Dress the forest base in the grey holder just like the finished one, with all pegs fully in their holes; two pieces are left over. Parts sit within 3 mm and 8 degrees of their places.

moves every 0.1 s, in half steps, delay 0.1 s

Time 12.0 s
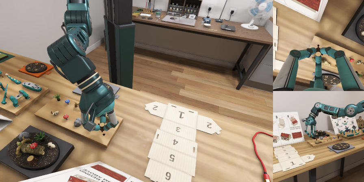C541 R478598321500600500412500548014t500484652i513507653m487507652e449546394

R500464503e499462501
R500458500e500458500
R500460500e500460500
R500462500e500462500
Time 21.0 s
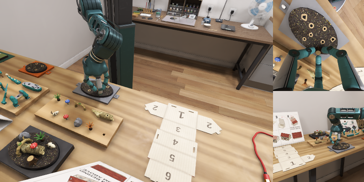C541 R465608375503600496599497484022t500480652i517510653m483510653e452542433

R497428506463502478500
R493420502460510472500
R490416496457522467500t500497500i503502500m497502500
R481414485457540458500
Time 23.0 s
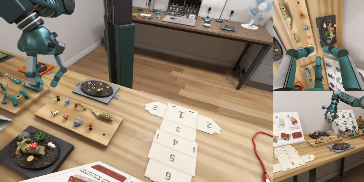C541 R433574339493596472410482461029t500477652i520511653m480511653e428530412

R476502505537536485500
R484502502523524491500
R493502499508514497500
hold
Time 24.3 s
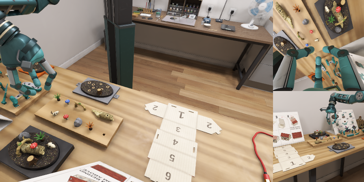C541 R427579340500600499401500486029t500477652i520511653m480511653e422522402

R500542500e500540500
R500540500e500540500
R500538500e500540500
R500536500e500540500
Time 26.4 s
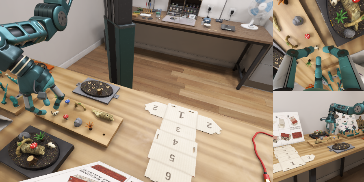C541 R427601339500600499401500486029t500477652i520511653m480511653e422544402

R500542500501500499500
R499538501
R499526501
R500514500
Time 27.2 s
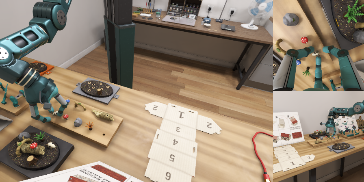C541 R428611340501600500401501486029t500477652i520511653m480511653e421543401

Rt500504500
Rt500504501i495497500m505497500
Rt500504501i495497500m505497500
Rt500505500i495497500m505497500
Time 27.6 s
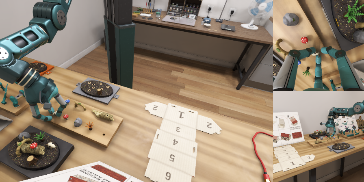C541 R428611340501600500401501486017t500482653i514508653m486508653e421543401

Rt500506500i495497500m505497500
Rt500502499i495497499m500500499
Ri495497499
Ri495497500
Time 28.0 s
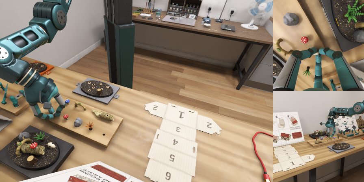C541 R428611340501600500401501486010t500485653i508505653m487507653e421543401

Rt500505498i497498498m506496497
Rt500507497i495497496m510494496
Rt500506498i497498497m508495497
hold
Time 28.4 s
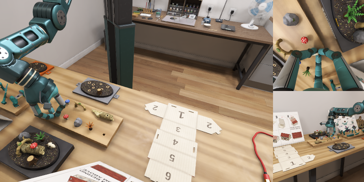C541 R428611340501600500401501486008t500486653i507504652m488507653e421543401

Rm506496497
hold
hold
R500496500
R500482500e501484501
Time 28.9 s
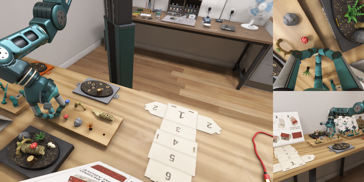C541 R428611340501600500401501486008t500486653i507504652m488507653e421543401

R500466500e500466500
R500452500e501458501
R499448501e501460501
R499452501e501460501
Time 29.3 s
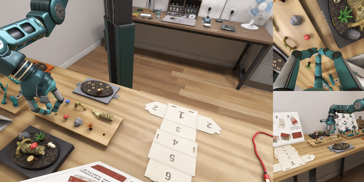C541 R428603340500600500401500486008t500486653i507504652m488507653e421538402

R500462500e500458500
R500476500e501458499
hold
hold
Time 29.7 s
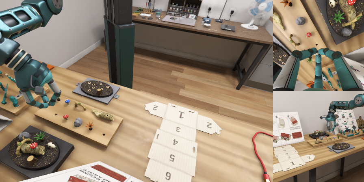C541 R428596340501600500401501486008t500486653i507504652m488507653e421529402

hold
hold
hold
R503498503499496501500
R504498504494490503500
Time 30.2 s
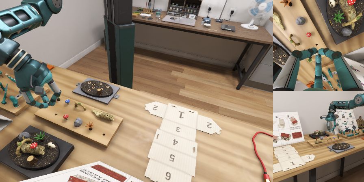C541 R427596340500600500401500486008t500486653i507504652m488507653e422529402

R510498507487474507500
R519500510478458512500
R527498510466442517500
R531496508459432522500
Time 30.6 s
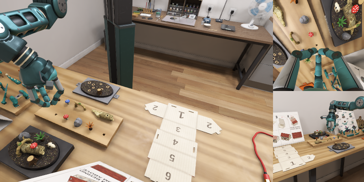C541 R430596341496599487407491465008t500486653i507504652m488507653e426538409

R533492509452424529500
R534488514448418533500
R534486522450412537500t500506498i495497497m506495497
R532486534455408540500
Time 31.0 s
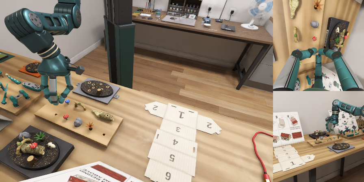C541 R436594342493589454438460433008t500486653i507504652m488507653e432548421

R532490545465406544500
R530492552475404548500t500506497m507494496
R526496556486404548500t500507497i494497496m508494496
R525502558496404550500m508494496
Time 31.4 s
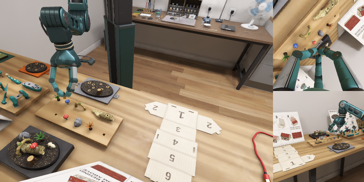C541 R443591350508573432506432427008t500486653i507504652m488507653e436558439

R525506555503406548500i494497496m508494496
R523508553510406547500m508494496
R523508551515406545500i494497497m508494496
R525508546515406542500m508494496
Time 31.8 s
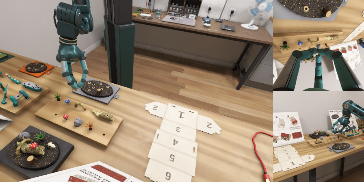C541 R448592362526580445571446455007t500486653i507504651m488507653e437560447

R526508542515406539500m508494496
R527506538515406537500i495497497m508494495
R527504535512406534500m508494495
R529504531509404534500m508494495
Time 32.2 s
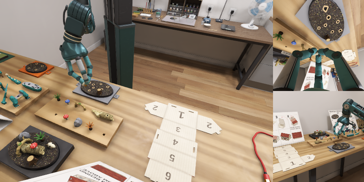C541 R455594373528593477595476519007t500486653i507504652m488507653e440561449

R529504528506404531500m507494496
R530504526503406528500m507494496
R531506525502408524500m507494496
R534508525500410523500m507494496
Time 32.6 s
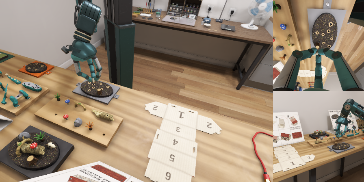C541 R460595379517598495571492570007t500486653i507504652m488507653e441561451

R536514524497416520500i495498498m507493496
R533520524496422516500m507493496
R526530528497434511500m507493496
R519536529499446507500m508493495
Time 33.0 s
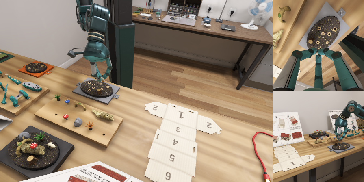C541 R467598384503600500517500599007t500486653i507504652m488507653e440562457

R512532522500462503500m508493495
R504524510500478497500m507493495
R501512501500490497500m507493495
Rm507493496
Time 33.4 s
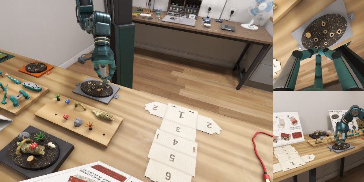C541 R469604388500600500487500599007t500486653i507504652m488507653e438563462

Rt499508496m507493496
R500500500m507493496
Rm507493496
Rm507493496
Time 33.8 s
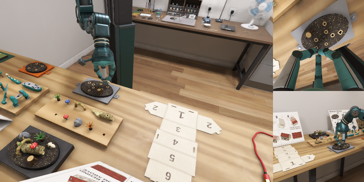C541 R470605388500600500485500599007t500486653i507504652m488507653e437563463

Ri496498498m508493496
Rm508493496
R500502500m508493496
R500510500501502501500m508493496
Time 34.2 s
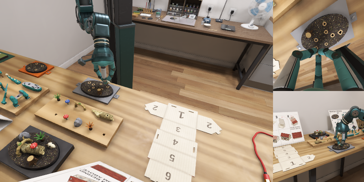C541 R469605388500600500486500599007t500486653i507504652m488507653e437563463

R500518497503502506500m508493495
R500518497m508493495
R500516497m508493495
R500514500i496498498m507493496
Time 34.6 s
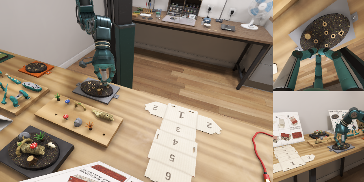C541 R469608388498600501486499599007t500486653i507504652m488507653e438563462

R500510500t499507497i496498498m507493496
R499506501t499507497i496498498m508493495
Rt499507497i496498498m508493495
Ri496498498m508493495
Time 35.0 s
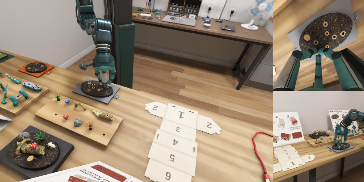C541 R469610388498600501486499599007t500486653i507504652m488507653e438563462

Ri496498498m507493495
Ri496498498m507493495
R500502500i496499498m507493495
R500504500m507493496
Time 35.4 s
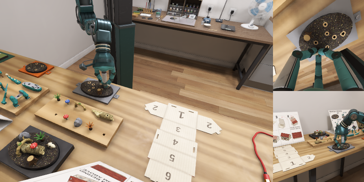C541 R469610388498600501486499599007t500486653i507504652m488507653e438563462

R500506500m507493496
Rt500506498i497499499m506494497
R500502500t500502499i499500499m502498499
Rt500499500i501500500m499500500
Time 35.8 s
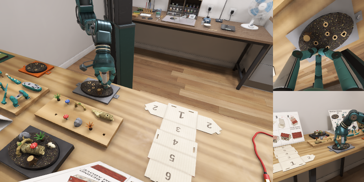C541 R469611388498600501486499599007t500486653i507504652m488507653e438563462

Rt500499500i501501500
Rt500498499i502501500m498501499
Rt500498499i503501500
Rt500494499i507504500m495503499
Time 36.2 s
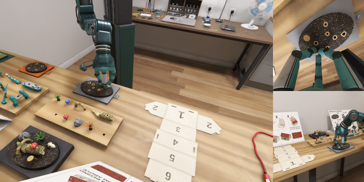C541 R469611388498600501486499599011t500484653i508505652m487508653e438563462

Rt500493500i510506500m493504500
Rt500495500m495503500
Rm498501500
R500500500
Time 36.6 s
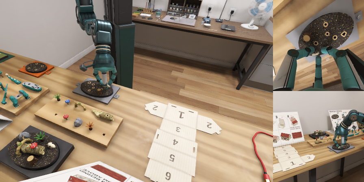C541 R469611388498600501486499599026t500477653i517510652m481511653e438563462

hold
Rt500501500
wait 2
R500490500
R500480500
R501466499
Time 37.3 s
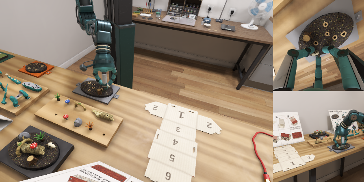C541 R469611388498600501486499599027t500478652i519511652m480511652e438563462

R500458494500502500500t500497500i503502500m498501500
R503460475500508500500t500491500i508504500m493504500
R505468449500518500500t500491500m493504500
R510482415500528500500
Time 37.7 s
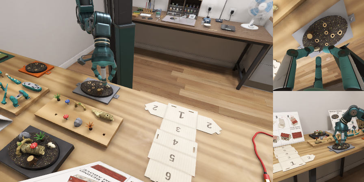C541 R470603386498600501489499599033t500475652i522512652m479512652e439563459

R513494387499536499500
R515500370499540499500i501501500
R515500370499542499500
R513498384497536497500
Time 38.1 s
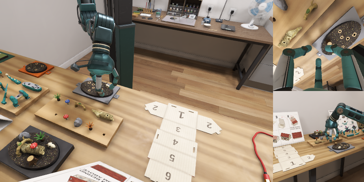C541 R472601364499600501513499599045t500469652i526515652m474515653e448557439

R509498408496528499500
R506498442497518500500
R504500470497510500500
hold
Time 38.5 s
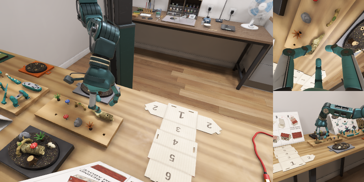C541 R474600344500600501534499594045t500469652i527515652m473515653e454545421

hold
hold
R500500500
hold
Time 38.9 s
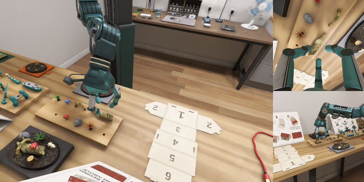C541 R475601343500600500535500594045t500469652i527515652m473515653e455545420

hold
R500508500
R499520501
R497534500
R497542500
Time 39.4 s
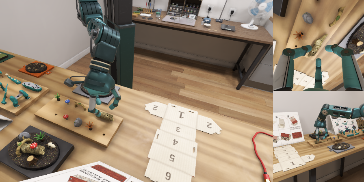C541 R474603343500600500535500594045t500469652i527515652m473515653e455545420

R500536500500502500500
R500526500
R500512500500500500500
R500504500
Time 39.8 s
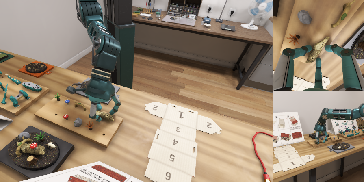C541 R474610343500600500536500593045t500469652i527515652m473515653e455544420

hold
Rt500503500i498499500m503499500
Rt500508500i494496500m507496500
Rt500504500i498499500m501499500
Rt500504499i495497499m506497498
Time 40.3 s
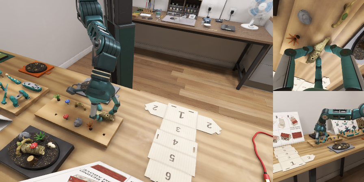C541 R474610343500600500536500593037t500473653i524514652m477513653e455544420

Rt500506497i492495497m509495496
Rt500508496i490494496m511494495
Rt500509497m510494497
Rm506496498
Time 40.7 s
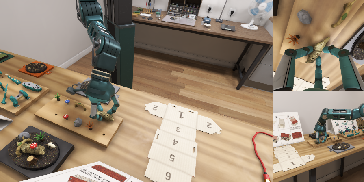C541 R474610343500600500536500593028t500473652i518510650m483510650e455544420

Rt500510497i495497498m504497499
Ri496497498m504497498
hold
Ri497497498m504496498
R500498500i497496498m504496498
R500496500i497496498m504496498
R500492500i497496499m503496498
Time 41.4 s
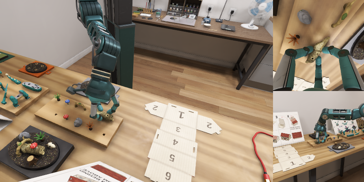C541 R474610343500600500536500593028t500474652i518510650m483510651e455544420

R500488500i497496499m503496498
R500484500i498495499m503495498
R499484501i498495498m503495498
R496480510i498495498m503495498
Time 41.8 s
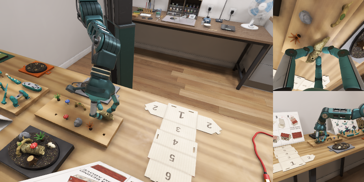C541 R474608343500600500536500593028t500474652i518510651m483510650e455544420

R492474520500498500500i498495498m502495498
R485476544500494500500i498495499m502495499
R475482568500490500500i498494499m502495499
R464490594500486500500t500511496i498494499m502495499
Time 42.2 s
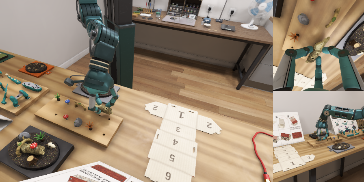C541 R473603347500600500534500594028t500474652i518510650m483510650e453548425

R460496609500484500500i498494499m502495499
R458502615501484501500t500510496i499494498m501495498
R459506611503486500500i499494498m501495498
R466510592503488500500i499494498m501495499
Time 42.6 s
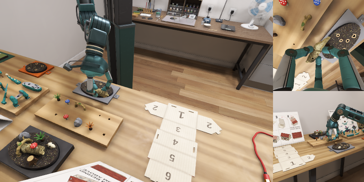C541 R465602369500600499524501597028t500474652i518510651m483510651e444559446

R473512571500490500500i499494498m501495499
R485512544i499494498m501495499
R493510521i499494499m501495499
R497506506i499494499m501494499
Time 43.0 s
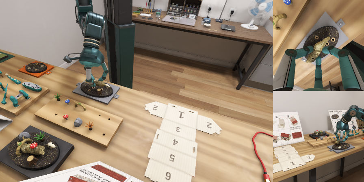C541 R459604385500600499517501599028t500474652i518510650m483510651e437563461

R499502501503500500500i499494499m500494499
Ri499494499m500494499
Ri499494499m500494499
Ri499494499m500494499
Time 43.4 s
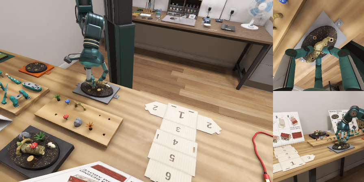C541 R459605386500600500517500599028t500474652i518510651m483510651e437563462

Rt500511496i499494499m500494499
Ri499494498m500494499
Ri499494498m500494499
R500502500t500510496i499494498m500494499
R500510500i499494499m500494499
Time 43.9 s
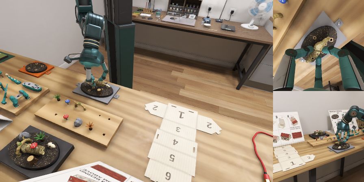C541 R459605386500600500517500599028t500474652i518510651m483510651e437563462

R501518501499500501500i499494499m500494499
R501518501i499494499m500494499
R500514500i499494499m500494499
R500512500i499494499m500494499
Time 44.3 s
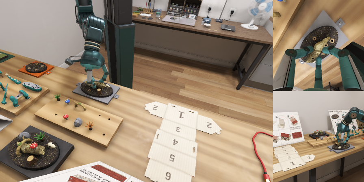C541 R459608386499600500517500599028t500474652i518510651m483510651e437563463

R500510500i499494498m500494499
R500506500i499494498m500494499
Ri499494498m500494499
Ri499494499m500494499
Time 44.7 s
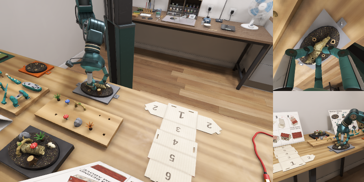C541 R459610386499600500517500599028t500474652i518510651m483510651e437563463

Ri499494499m500494499
R500500500i499494499m500494499
R500502500t500511496i499494499m500494499
R500506500i499494499m500494499
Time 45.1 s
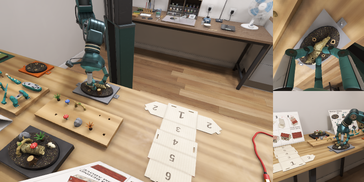C541 R459610386500600500517500599028t500474652i518510651m483510651e437563463

R500506500i499494498m500494499
R500504500t500508497i499496499m500496499
Rt500503499i500498500m500499500
Rt500499500i501500500m499500500
